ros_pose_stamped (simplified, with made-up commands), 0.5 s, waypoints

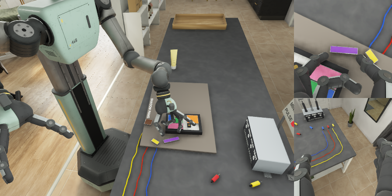R 475 -536 1265, 81 -20 -56, -15 -98 13, 126, tips 0 -75 145, 23 74 147, 0 74 147, -23 74 147. L 648 -138 978, 39 -45 -80, -76 -65 0, 55, tips 0 36 145, 23 -104 128, 0 -37 147, -23 22 98. Base. Camera 839 -632 1634, -39 65 -66, 89 46 -7
right_pose: {position: {x: 0.4749, y: -0.5364, z: 1.2650}, orientation: {x: 0.882, y: -0.036, z: 0.461, w: 0.092}}
right_gripper: {position: 0.1261}
right_thumb: {thumb_x: 0.0000, thumb_y: -0.0753, thumb_z: 0.1451}
right_index: {index_x: 0.0230, index_y: 0.0737, index_z: 0.1467}
right_middle: {middle_x: 0.0000, middle_y: 0.0737, middle_z: 0.1467}
right_ring: {ring_x: -0.0230, ring_y: 0.0737, ring_z: 0.1467}
left_pose: {position: {x: 0.6477, y: -0.1381, z: 0.9779}, orientation: {x: 0.861, y: -0.398, z: 0.287, w: 0.131}}
left_gripper: {position: 0.0550}
left_thumb: {thumb_x: 0.0000, thumb_y: 0.0359, thumb_z: 0.1451}
left_index: {index_x: 0.0230, index_y: -0.1037, index_z: 0.1280}
left_middle: {middle_x: 0.0000, middle_y: -0.0369, middle_z: 0.1471}
left_ring: {ring_x: -0.0230, ring_y: 0.0216, ring_z: 0.0976}
base: {forward: 0.0000, left: 0.0000, turn_left: 0.000}

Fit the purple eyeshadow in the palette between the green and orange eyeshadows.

right_pose: {position: {x: 0.4751, y: -0.5363, z: 1.2650}, orientation: {x: 0.882, y: -0.035, z: 0.461, w: 0.093}}
right_index: {index_x: 0.0230, index_y: 0.0736, index_z: 0.1468}
right_middle: {middle_x: 0.0000, middle_y: 0.0736, middle_z: 0.1468}
right_ring: {ring_x: -0.0230, ring_y: 0.0736, ring_z: 0.1468}
left_pose: {position: {x: 0.6531, y: -0.1453, z: 0.9724}, orientation: {x: 0.863, y: -0.395, z: 0.287, w: 0.130}}
left_gripper: {position: 0.0546}
left_thumb: {thumb_x: 0.0000, thumb_y: 0.0358, thumb_z: 0.1452}
left_index: {index_x: 0.0230, index_y: -0.1039, index_z: 0.1278}
left_middle: {middle_x: 0.0000, middle_y: -0.0365, middle_z: 0.1470}
left_ring: {ring_x: -0.0230, ring_y: 0.0216, ring_z: 0.0977}
base: {forward: 0.0000, left: -0.0001, turn_left: 0.000}
